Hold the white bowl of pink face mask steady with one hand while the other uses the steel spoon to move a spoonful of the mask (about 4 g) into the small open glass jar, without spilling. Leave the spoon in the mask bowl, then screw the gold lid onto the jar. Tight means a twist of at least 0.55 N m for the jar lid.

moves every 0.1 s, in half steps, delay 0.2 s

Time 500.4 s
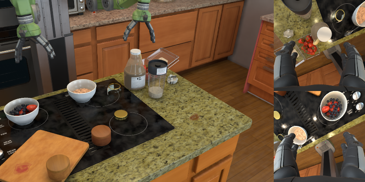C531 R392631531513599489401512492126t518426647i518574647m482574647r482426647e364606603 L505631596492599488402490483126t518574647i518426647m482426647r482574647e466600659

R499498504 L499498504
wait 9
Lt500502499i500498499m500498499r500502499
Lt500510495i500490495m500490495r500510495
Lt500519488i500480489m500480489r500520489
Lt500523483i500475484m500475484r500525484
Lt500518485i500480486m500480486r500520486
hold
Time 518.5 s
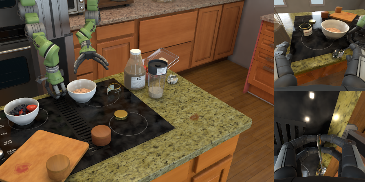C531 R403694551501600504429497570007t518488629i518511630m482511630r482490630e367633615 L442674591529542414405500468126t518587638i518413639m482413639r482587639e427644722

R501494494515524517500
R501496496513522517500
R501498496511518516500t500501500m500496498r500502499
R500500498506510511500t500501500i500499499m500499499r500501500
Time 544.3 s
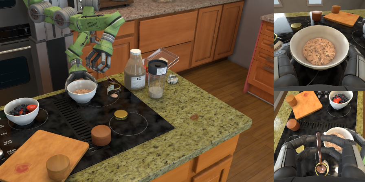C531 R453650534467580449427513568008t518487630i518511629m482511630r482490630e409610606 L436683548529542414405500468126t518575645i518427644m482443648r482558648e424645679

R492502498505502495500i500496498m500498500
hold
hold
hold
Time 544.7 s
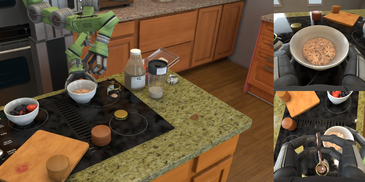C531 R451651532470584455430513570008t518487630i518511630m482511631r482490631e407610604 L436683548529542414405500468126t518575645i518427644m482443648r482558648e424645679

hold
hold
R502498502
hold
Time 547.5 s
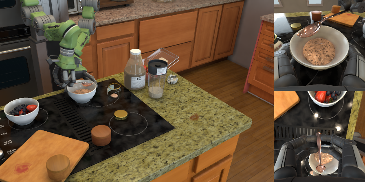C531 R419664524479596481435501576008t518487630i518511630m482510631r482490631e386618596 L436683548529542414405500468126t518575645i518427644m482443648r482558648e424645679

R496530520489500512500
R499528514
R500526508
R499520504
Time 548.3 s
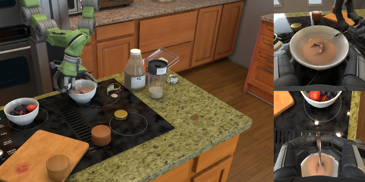C531 R417673527471592475435501576008t518487630i518511629m482511630r482489630e386625602 L436683549529542414405500468126t518575645i518428644m482442648r482558648e424645679

Rt500497500i500503500m500502501r500498500 Lt500492502i500515503m500505500r500495500
R502496502t500496500i500504500m500503501r500497500 Lt500497501i500505501m500502500r500498500
R501492504t500494500i500506500m500509500r500492500 Lt500501500i500499500m500499500r500501500
R503482507t500494501i500508501m500511500r500489500 Lt500502500m500499500r500501500
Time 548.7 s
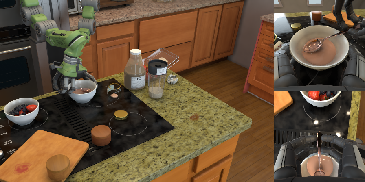C531 R417674527471592475435500576012t518485630i518513629m482512631r482487631e386625602 L436683548529542414405500468126t518575645i518427644m482442647r482558647e424645679

R504474509m500508500r500493500 Lt500502500i500499500m500498500r500502500
R506464509m500503500 Lt500502500i500499500m500498500r500503500
R506454509 Lt500504499i500496501m500492501r500508501
R507450507 Lt500508495i500492498m500481497r500518497
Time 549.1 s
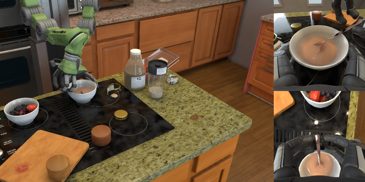C531 R418669528471592475435501576025t518479630i518520630m482522631r482479631e386623602 L436683548529542414405500468126t518579644i518425644m482440647r482560648e424645679

R505454507 Lt500507495i500490497m500481495r500519495
R503464505 Lt500503498i500494497
R499476504 Lt500498501i500499499m500493496r500507496
R500486502 Lt500496502i500503501m500497498
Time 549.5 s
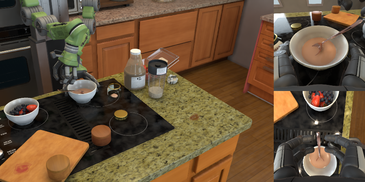C531 R419660529471592475435501576026t518479631i518521630m482521631r482479631e387618601 L436683548529542414405500468126t518586640i518415641m482421644r482579644e424645679

hold
hold
hold
R499498504
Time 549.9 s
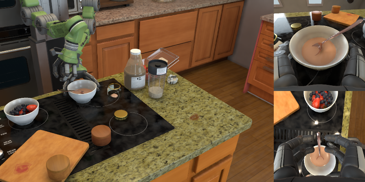C531 R419658528471592475435500576026t518479631i518521630m482521631r482479631e387617601 L436683548529542414405500468126t518582642i518417642m482418642r482581642e424645679

Rt500494506i500506506m500506506r500494506
Rt500482514i500523515m500522515r500478515
Rt500463517i500541517m500541517r500459517
Rt500456510i500546510m500545510r500455510
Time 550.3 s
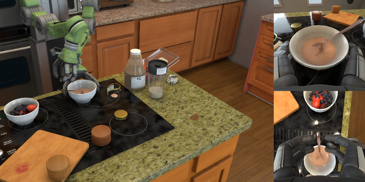C531 R419658529471592475435500576039t518472637i518527637m482528637r482472637e387617601 L436683548529542414405500468126t518582642i518417642m482418642r482582642e424645679

Rt500470503r500468502
Rt500481498i500516498m500516498r500484498
hold
hold
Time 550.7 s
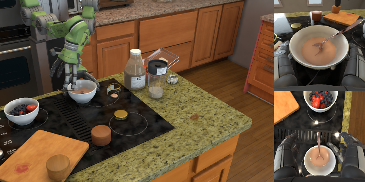C531 R419658529471592475435500576126t518430648i518572647m482572647r482428647e387617601 L436683548529542414405500468126t518582642i518417642m482418642r482582642e424645679

R506496501498496500500t500505500i500498500m500498500r500502500 L499498506
R515494499498492500500t500513500i500492500m500492500r500508500 L498498508
R527490497498484500500t500513500i500488500m500489500r500511500 L495498513
R538488495498476500500t500510499i500489499m500490499r500510499 L494498519
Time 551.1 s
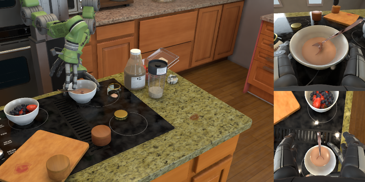C531 R420658528472592473433501574123t518432647i518570647m482571647r482430647e388617601 L436683549529542414405500468126t518582642i518417642m482418642r482582642e424645679

R546486493496470501500t500506499i500489499m500490499r500510499 L493500525
R553484490494468501500t500504500i500489500m500490500r500511500 L492498529
R555484490494466499500t500504500i500488500m500489500r500512500 L489500537
R555484490496464499500t500505500i500494500m500488500r500511500 L488498542
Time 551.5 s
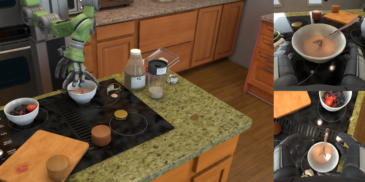C531 R430655525477591466419502559097t518443646i518556646m482557647r482443647e392616601 L434683554529542414405500468126t518582642i518417642m482418642r482582642e424646684

R555482490496464501500t500507500i500495500m500496500r500505500 L489498547498498500500
R555482488494464501500t500508500i500496500m500496500r500504500 L495500548t500497502i500505503m500502502r500499501
R555484488494464499500t500498500i500497500m500498500 L505500548496498497500t500491505i500511505m500508505r500493505
R555484490494464499500t500500501i500491500m500490500r500510500 L517500546493496497500t500488504i500514504m500512504r500489504
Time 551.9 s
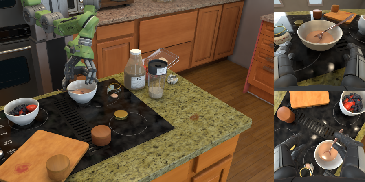C531 R443652522487590459406502535082t518450646i518548646m482548647r482452647e396614600 L432683563530542414405500467126t518582642i518418642m482418642r482581642e424647693

R553484488494466499500t500501500i500499500m500498500r500501500 L530502545489494496500t500489503i500513503m500514503r500487504
R553484488494466499500t500503500i500498500m500499500r500501500 L540502545489494496500i500510501m500512501r500488502
R553484488496464499500t500505500i500503500m500503500r500496500 L545502543489494494500i500511500m500511500r500489500
R553484488496464499500i500502500r500498500 L546502537487492493500t500498500i500511500m500512500r500488500
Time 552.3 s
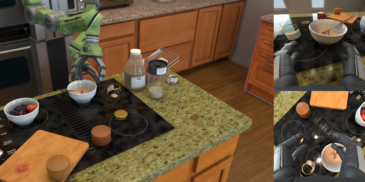C531 R455649519498588453401503510077t518451647i518544646m482544647r482457647e400611599 L438683572533535413407500464119t518569647i518434647m482433647r482568647e426649703

R553484488494464499500 L546502527487492493500t500496500i500511500m500512500r500489500
R553484488494464499500 L546502515487492493500t500491500i500504500m500505500r500496500
R553484488494464499500 L551502500487492493500t500489500i500504500m500504500r500496500
R554484486496466501500 L554500486487492495500t500490500m500502500r500496500
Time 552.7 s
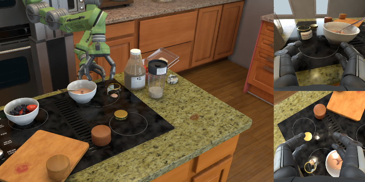C531 R467646516511587452401503483075t518454647i518545647m482545647r482455647e404608596 L449684578539526412409501459102t518564647i518446647m482446647r482556647e426652709

R554484486496466501500 L553502478489492496500t500499500i500503500m500504500r500497500
R554484486496466499500 L552502475489494494500t500498500i500509500m500510500r500491500
R545486488496468499500 L545500478489494494500i500501500m500501500r500499500
R536486491496472499500 L538500483491494496500i500501500m500501500r500498500
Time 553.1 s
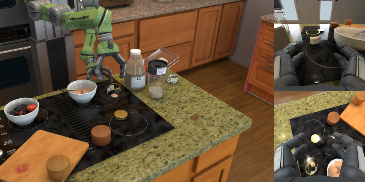C531 R480643513522586454409501458075t518454647i518545646m482545647r482455647e408601592 L461684574545516412411500455092t518557647i518449647m482450647r482552647e426655704

R525490495496480497500 L529500489494496497500t500497500i500496500m500495500r500503500
R516492499498488498500 L518498493496498497500m500497500
R506494501 L507498497498498500500
hold
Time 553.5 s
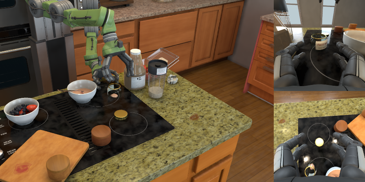C531 R487641511529585456417500445075t518454647i518545646m482545647r482455647e411596590 L467684570548511413412500452088t518553647i518449647m482449647r482551647e427657699

hold
hold
L500498502
hold
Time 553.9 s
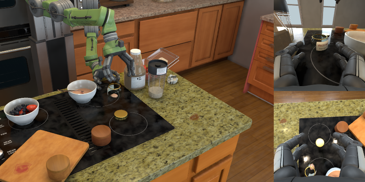C531 R487641511530585456417500445075t518454647i518545646m482545647r482455647e411596590 L468684570548511413412500452088t518553647i518448647m482448647r482552647e427657699

R499500504
R497504504
R497508504e500506498 Le500510500
R498514502e500512498 Le500518502
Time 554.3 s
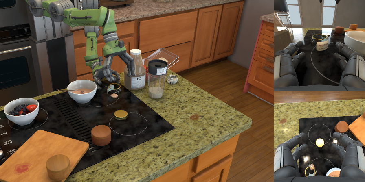C531 R487641511530585456417500445075t518454647i518545646m482545647r482455647e411596590 L468684570548511413412500452088t518553647i518448647m482448647r482552647e427657699

R498520502e502518498 L500498502e500520502
R498524502e502524498 Le502520502
R497530504e502528498 Le502520502
R497534504e502528498 L498496502e502518502
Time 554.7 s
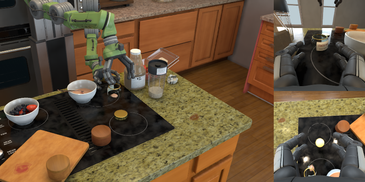C531 R487646511530585456417500445075t518454647i518545646m482545647r482455647e411601590 L468684570548511413412500452088t518553647i518448647m482448647r482552647e427661700

R499528504e502522498 Le502514500
R499516504e502514498 Le502510500
R497506504e502506498 Le502508498
R497506504e502504498 Le502506498
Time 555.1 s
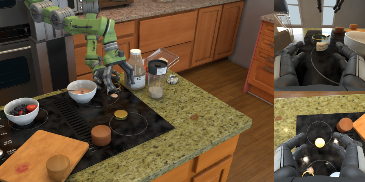C531 R487652511530585456417500445075t518454647i518545646m482545647r482455647e411606590 L468684570548511413412500452088t518553647i518448647m482448647r482552647e427664701

R497506504e502504498 Le500504498
R498502502e502508498 Le500510498
R498510502e500514498
R498510502
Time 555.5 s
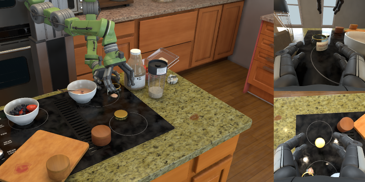C531 R487653511530585456417500445075t518454647i518545646m482545647r482455647e411608590 L468684570548511413412500452088t518553647i518448647m482448647r482552647e427665701

hold
R497498504
hold
hold
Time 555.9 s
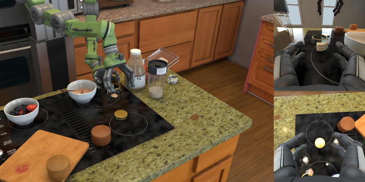C531 R487655511530585456417500445075t518454647i518545646m482545647r482455647e411609590 L468684570548511413412500452088t518553647i518448647m482448647r482552647e427666701

hold
hold
hold
hold
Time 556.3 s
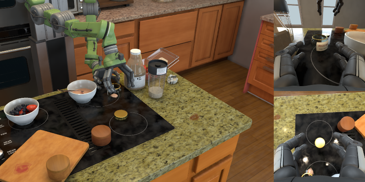C531 R487655511530585456417500445075t518454647i518545646m482545647r482455647e411609590 L468684570548511413412500452088t518553647i518448647m482448647r482552647e427666701

hold
hold
hold
hold
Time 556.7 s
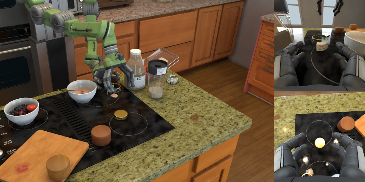C531 R487655511530585456417500445075t518454647i518545646m482545647r482455647e411609590 L468684570548511413412500452088t518553647i518448647m482448647r482552647e427666701

hold
R497502504 L501500496
R497508504498498500500 L504502491
R497516504496498497500 L510506482
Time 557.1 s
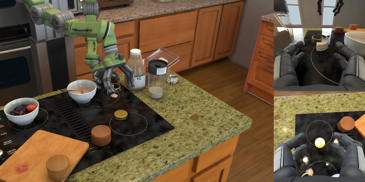C531 R487655511530585456417500445075t518454647i518545646m482545647r482455647e411610590 L468684570548511413412500452088t518553647i518448647m482448647r482552647e427666700

R497522504496498497500 L515510474
R497528504494496497500 L516510471
R498532502495494495500 L516510469
R495536503495496495500 L516508471
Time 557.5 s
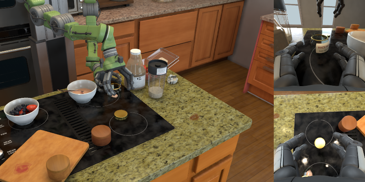C531 R487660511532583454418500443075t518454647i518545646m482545647r482455647e409615591 L471686565548510413412500452088t518553647i518448647m482448647r482552647e428666694

R495534503495496495500 L513504474
R497534506493496497500 L510502480
R495534505493496497500 L509498483t500496500i500502500m500502500r500498500
R497536506495494495500 L508498489t500491500i500507500m500508500r500492500
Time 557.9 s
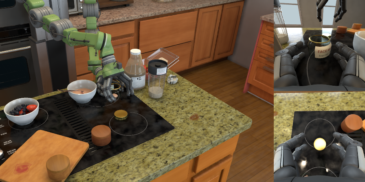C531 R487668511536580452420500440075t518454647i518545646m482545647r482455647e406622593 L474687558548510413412500452088t518553647i518448647m482448647r482552647e430665688

R497534504495494495500 L505498493t500488500i500511500m500512500r500489500
R498530502494496497500 Li500511500m500512500r500489500
R498524502494498497500 Lt500494500i500511500m500512500r500488500
R497520504496498497500 Lt500502500i500512500m500502500r500488500
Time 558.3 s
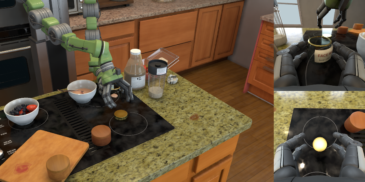C531 R487675511540577450422500437075t518454647i518545646m482545647r482455647e404628595 L475687556548511413413500452068t518542647i518457647m482458647r482543647e430665685

R497512504 Lt500509500i500512500m500499500r500501500
Lt500496499i500506499m500508499r500493499
Lt500488498i500514497m500516498r500484497
Lt500481497i500519495m500522496r500475495
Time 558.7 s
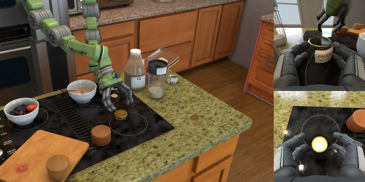C531 R486679511542576450423500436075t518454647i518545646m482545647r482455647e403630595 L475687556548511413412500452066t518546647i518464647m482459647r482543647e430665685

Li500520495m500521496
Li500521495m500522496r500477496
hold
hold
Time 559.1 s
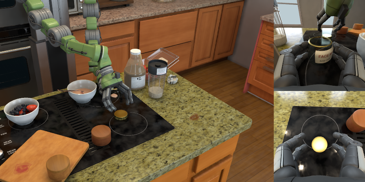C531 R487679511542576450423500437075t518454647i518545646m482545647r482455647e403630595 L475687556548511413412500452060t519540646i518464647m482461646r482541646e430665685

hold
hold
L498498502
hold
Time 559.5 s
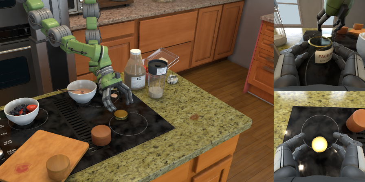C531 R487678511542576450423500437075t518454647i518545646m482545647r482455647e403630595 L475687556548511413412500452060t519540646i518464647m482461646r482541646e430665685

hold
hold
R500506500
R502516498498498500500
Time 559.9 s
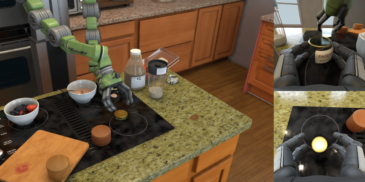C531 R487678511542576450423500437075t518454647i518545646m482545647r482455647e403630595 L475687556548511413412500452060t519540646i518464647m482461646r482541646e430665685

R505526495
R505532495
R503528496
R500522500t500502500i500497500m500498500r500503500
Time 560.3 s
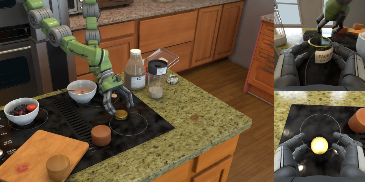C531 R488684510542575449423500436075t518454647i518545646m482545647r482455647e404629594 L475687556548511413412500452060t519540646i518464647m482461646r482541646e430665685

R498512502t500508500i500491500m500492500r500508500
R498504502t500511500i500488500m500488500r500512500
R497502504t500507500i500494500m500493500r500506500
Rt500504499i500493499m500493499r500507499
